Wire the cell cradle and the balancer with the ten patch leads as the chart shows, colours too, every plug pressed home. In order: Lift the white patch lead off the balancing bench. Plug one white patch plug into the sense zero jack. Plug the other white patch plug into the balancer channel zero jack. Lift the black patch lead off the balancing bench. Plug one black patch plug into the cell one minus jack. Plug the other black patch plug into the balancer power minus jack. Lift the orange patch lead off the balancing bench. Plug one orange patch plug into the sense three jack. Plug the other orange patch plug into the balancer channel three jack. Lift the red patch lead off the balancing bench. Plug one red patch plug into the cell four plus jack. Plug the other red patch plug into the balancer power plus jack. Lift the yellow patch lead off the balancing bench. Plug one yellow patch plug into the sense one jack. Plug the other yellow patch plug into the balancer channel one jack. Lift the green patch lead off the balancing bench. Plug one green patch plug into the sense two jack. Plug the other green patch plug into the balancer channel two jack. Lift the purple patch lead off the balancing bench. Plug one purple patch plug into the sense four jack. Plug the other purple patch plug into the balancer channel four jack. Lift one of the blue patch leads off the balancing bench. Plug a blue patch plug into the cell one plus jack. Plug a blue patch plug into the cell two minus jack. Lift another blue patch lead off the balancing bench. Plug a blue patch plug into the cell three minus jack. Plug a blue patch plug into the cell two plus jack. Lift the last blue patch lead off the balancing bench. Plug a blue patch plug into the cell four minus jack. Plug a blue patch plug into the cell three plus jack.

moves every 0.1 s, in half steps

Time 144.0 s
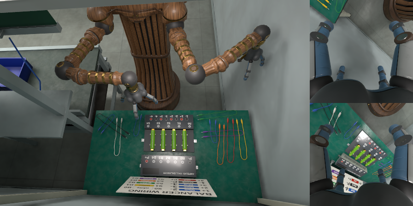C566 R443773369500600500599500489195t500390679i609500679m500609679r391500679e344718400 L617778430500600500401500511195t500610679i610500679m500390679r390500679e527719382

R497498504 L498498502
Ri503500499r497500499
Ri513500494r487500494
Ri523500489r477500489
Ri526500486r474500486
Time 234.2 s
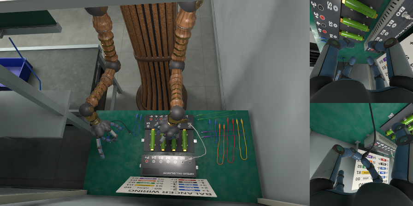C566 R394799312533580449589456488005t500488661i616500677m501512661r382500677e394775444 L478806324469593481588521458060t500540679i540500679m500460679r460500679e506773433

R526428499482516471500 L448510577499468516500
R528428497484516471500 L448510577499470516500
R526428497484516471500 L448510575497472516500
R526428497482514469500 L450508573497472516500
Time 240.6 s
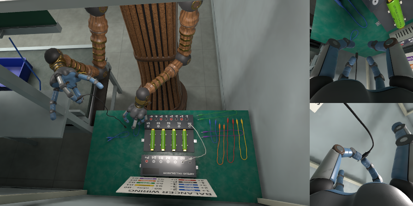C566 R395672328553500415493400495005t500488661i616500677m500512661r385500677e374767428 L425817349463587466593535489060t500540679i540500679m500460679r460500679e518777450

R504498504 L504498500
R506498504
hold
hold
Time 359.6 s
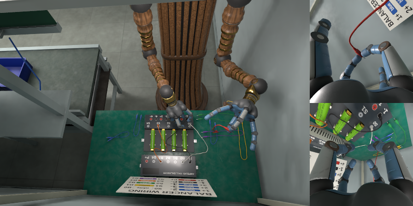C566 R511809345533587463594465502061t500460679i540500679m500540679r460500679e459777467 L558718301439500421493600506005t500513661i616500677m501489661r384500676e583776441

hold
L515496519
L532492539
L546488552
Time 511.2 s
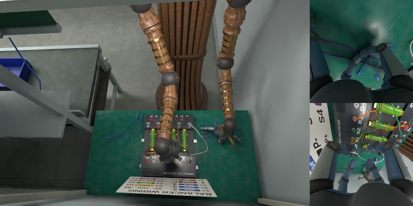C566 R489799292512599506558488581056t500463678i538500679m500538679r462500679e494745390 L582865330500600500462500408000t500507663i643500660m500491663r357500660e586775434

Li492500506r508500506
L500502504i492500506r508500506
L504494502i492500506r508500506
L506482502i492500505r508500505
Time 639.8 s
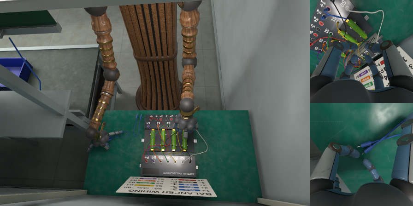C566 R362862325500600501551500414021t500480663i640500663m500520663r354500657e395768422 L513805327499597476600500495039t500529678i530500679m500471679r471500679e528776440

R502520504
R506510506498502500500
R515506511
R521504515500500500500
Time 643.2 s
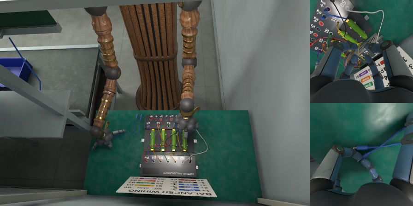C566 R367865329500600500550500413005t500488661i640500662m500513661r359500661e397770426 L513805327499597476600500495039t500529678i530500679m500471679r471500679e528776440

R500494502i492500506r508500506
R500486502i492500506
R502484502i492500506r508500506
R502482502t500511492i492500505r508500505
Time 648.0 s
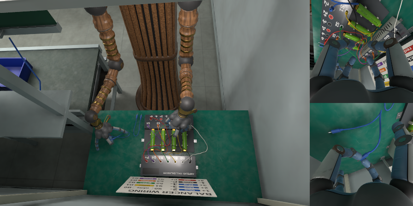C566 R383836321524589462543455421005t500489661i616500677m500513661r382500677e399776447 L498806331476595479594517469060t500540679i540500679m500460679r460500679e522776444

R541462486467500480500 L443504519499528522500
R543462486467500480500 L445504519499528520500
R543462484467500478500 L447504517499528520500
R543462484467500478500 L457504514501522518500
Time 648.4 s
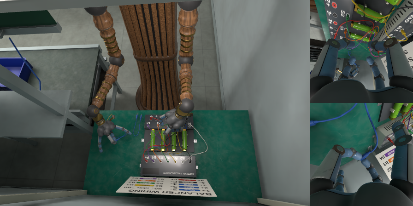C566 R393827317536573442534432435005t500489661i616500677m500513661r382500677e399777457 L484807335457589486581530450060t500540679i540500679m500460679r460500679e522776444

R543464484469500477500 L471502511501516512500
R543464484469500477500 L484500507500510508500
R541464486467500478500
R535464488467502478500
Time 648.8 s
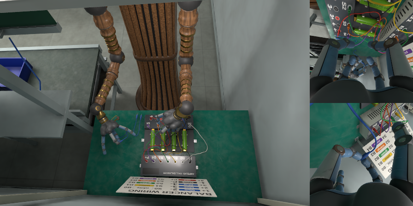C566 R401819313545554429523416451005t500489661i616500677m500513661r382500677e400777463 L480807336451587490575536444060t500540679i540500679m500460679r460500679e522776443

R528464491467502478500
R522464493467500480500
R518462495467500480500
R516456497469500477500
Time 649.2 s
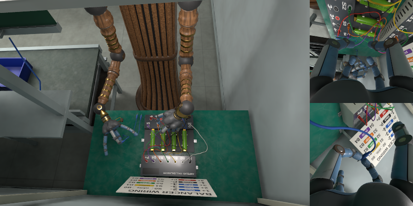C566 R408809310552524418507403476005t500489661i616500677m500513661r382500677e400777467 L480807336451586490574536444060t500540679i540500679m500460679r460500679e522776443

R512448497471500479500
R510448498475500483500
R508452500481500487500
R504470500488500493500
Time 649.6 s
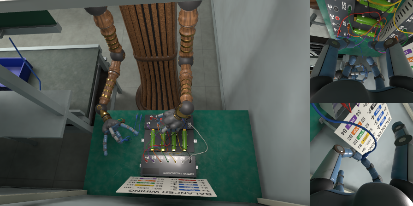C566 R410797309553503415494400493005t500489661i616500677m500513661r382500677e400777467 L480807336451586490575536444060t500540679i540500679m500460679r460500679e522776443

hold
R500498502
hold
hold
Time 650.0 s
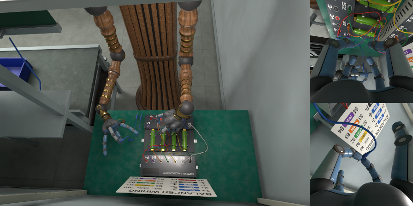C566 R410796309553500415493400496005t500489661i616500677m500513661r382500677e400777467 L480807336451587490575536444060t500540679i540500679m500460679r460500679e522776443

hold
hold
hold
R485492515
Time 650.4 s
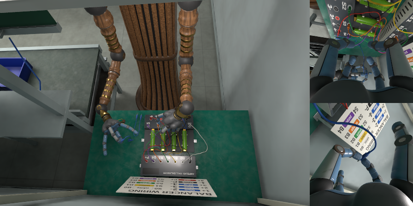C566 R410796309553500415493400496005t500489661i616500677m500513661r382500677e400777467 L480807336451586490575536444060t500540679i540500679m500460679r460500679e522776443

R465486530
R450482540
R442480547
R442480547
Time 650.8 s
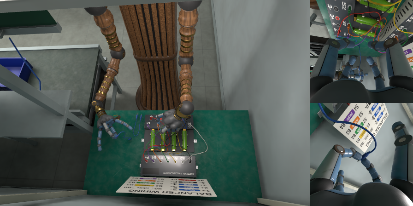C566 R400793317553500415493400495005t500489661i616500677m500513661r382500677e400777473 L480807336451586490574536444060t500540679i540500679m500460679r460500679e522776443

R452478540 L496500502
R469474526 L478504505500494500500
R485470511 L454506508500486500500
R494468504 L426510512498480500500
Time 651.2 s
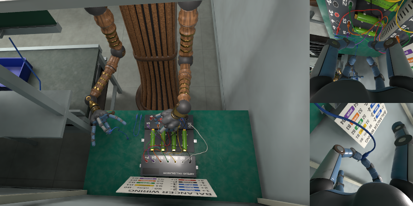C566 R392788323553500415493400495005t500489661i616500677m500513661r382500677e400777475 L474808337451587488577536448060t500540679i540500679m500460679r460500679e521776445

R500464504 L405512515498476500500
R502456504 L399512515500474500500
R502444502e492500502 L397514517500474500500
R502428500 L395516517498472500500
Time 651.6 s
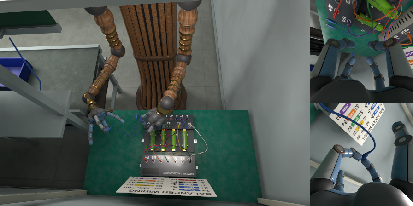C566 R392778323553500415493400495005t500489661i616500677m500513661r382500677e400777477 L452811340455587479586536464060t500540679i540500679m500460679r460500679e519777449

R502414502 L397514515498472500500
R500406502 L399512515498474500500
R502410502 L403514517498474502500
R502426502 L419510514498478502500
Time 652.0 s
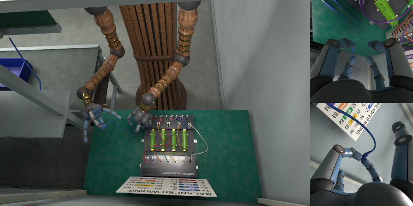C566 R392758323553500415493400495005t500489661i616500677m500513661r382500677e399777475 L430815342461587470592535482060t500540679i540500679m500460679r460500679e516776447

R502444502 L442506511498486500500
R502468502 L470502505498492500500
hold
L502498502
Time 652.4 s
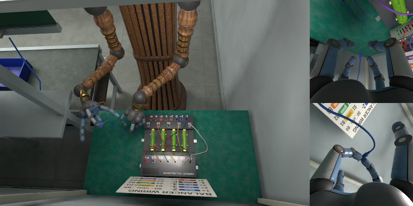C566 R391751323553500415493400495005t500489661i616500677m500513661r382500677e399777473 L421816343464587466593535489060t500540679i540500679m500460679r460500679e514776445

hold
hold
R502498502
hold
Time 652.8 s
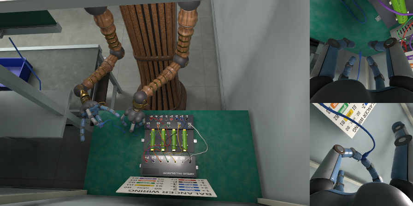C566 R392751323553500415493400496005t500489661i616500677m500513661r382500677e399777473 L421816343463587466593535489060t500540679i540500679m500460679r460500679e514776445

Ri499500500m498482486r502500500
hold
hold
hold
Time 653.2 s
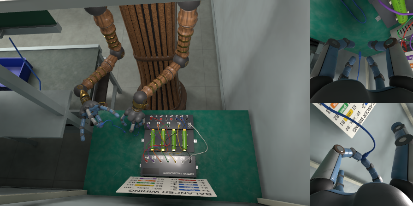C566 R392751323553500415493400496005t500489661i615500677m500513661r384500677e399777473 L421816343463587466593535489060t500540679i540500679m500460679r460500679e514776445

hold
hold
hold
hold
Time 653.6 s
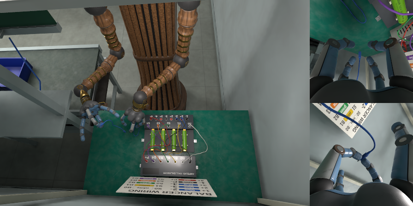C566 R392751323553500415493400496005t500489661i615500677m500513661r384500677e399777473 L421816343463587466593535489060t500540679i540500679m500460679r460500679e514776445

hold
hold
hold
hold
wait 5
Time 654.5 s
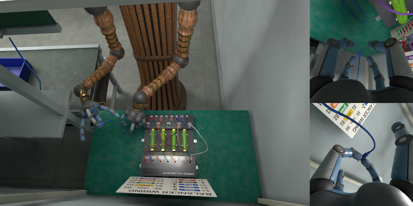C566 R392751323553500415493400496005t500489661i615500677m499513661r384500677e399777473 L421816343463587466593535489060t500540679i540500679m500460679r460500679e514776445

hold
hold
hold
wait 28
Rm500482486
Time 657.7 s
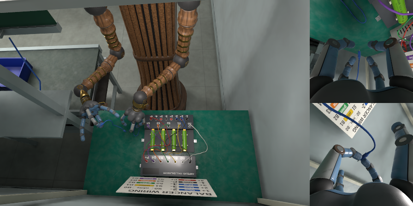C566 R392751323553500415493400496005t500489661i615500677m499513661r384500677e399777473 L421816343463587466593535489060t500540679i540500679m500460679r460500679e514776445

hold
hold
hold
hold
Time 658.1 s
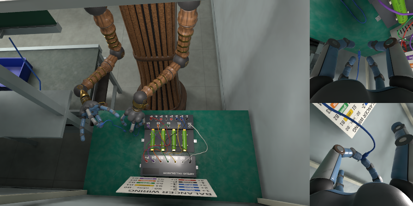C566 R392751323553500415493400496005t500489661i615500677m500513661r384500677e399777473 L421816343463587466593535489060t500540679i540500679m500460679r460500679e514776445

hold
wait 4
L496508504494502506500t500498500i498500500m500503500r503500500
L488514505490502510500t500499500i498500499m500503499r503500499
L478512495490500508500t500495498i492500497m500509497r509500497
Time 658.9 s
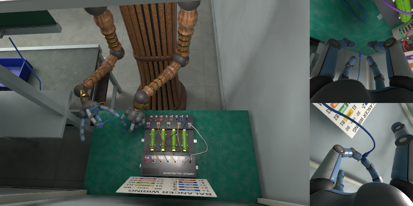C566 R392751323553500415493400496005t500489661i615500677m500513661r384500677e399777473 L420818343460584464591538487057t500539679i539500679m500462679r462500679e515776447

L469508483492500506500t500496500i496500500m500504500r504500500
L467504474m500503501r503500501
L469502471t500498501i499500501m500502501r502500501
L475498475t500496500i496500500m500504500r504500500
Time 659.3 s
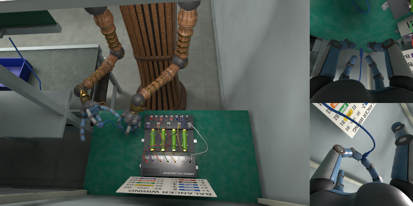C566 R392751323553500415493400496005t500489661i615500677m500513661r384500677e399777473 L412819338458582461591540485049t500535679i535500679m500467679r467500679e512775441

L481496483t500496500i496500500
L492496494t500496500i496500500
Lt500498499i497500499m500504499r504500499
Lt500499500i499500500m500501500r500500501
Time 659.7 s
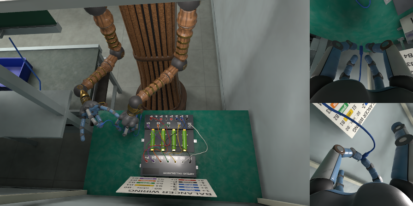C566 R392751323553500415493400496005t500489661i615500677m500513661r384500677e399777473 L409819335458582461590540485040t500530678i530500678m500470678r471500678e511775438

Lt500496501i496500501m500504501r504500501
Lt500497501i497500501r504500501
Lt500496500i496500500m500505500r506500499
Lt500494500i494500500m500506500r506500500
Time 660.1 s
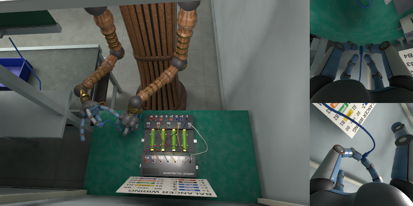C566 R392751323553500415493400496005t500489661i615500677m500513661r384500677e399777473 L409819335457582461590540485033t500527679i527500679m500474679r475500679e511775438

L502498502m500506500r506500500
Lt500495500i495500500m500506500r505500500
Lt500494500i494500500m500506500r506500500
Lt500495500i494500500m500506500r506500500
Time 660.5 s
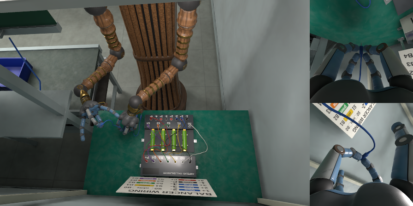C566 R392751323553500415493400496005t500489661i615500677m500513661r384500677e399777473 L409819335457582461590540485019t500520679i521500679m500481679r481500679e511775438

Lt500495500i494500500m500506500r506500500
Lt500494499i494500499m500507499r507500499
Lt500494500i494500499m500507499r507500499
Lt500498499i496500498m499505498r505500498
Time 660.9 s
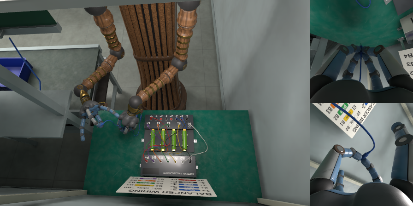C566 R392751323553500415493400496005t500489661i615500677m500513661r384500677e399777473 L409819335457582461590540485009t500514680i516500680m501485681r486500680e511775438

Lt500494496i490500494m499512493r511500493
Lt500490492i483500489m499518488r517500488
Lt500488492i482500489m499519488r519499488
Lr518499489
